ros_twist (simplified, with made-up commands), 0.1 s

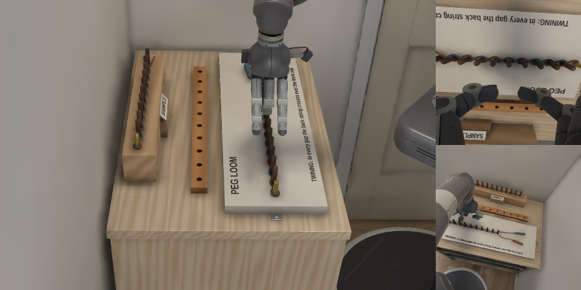R 426 340 955, 0 0 -100, -67 74 0, 29, tips 0 -27 158, 30 123 159, 0 25 160, -30 124 157. Base. Camera -327 1425 1862, 50 -60 -62, -76 -65 2

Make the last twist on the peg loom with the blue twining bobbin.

finished: true
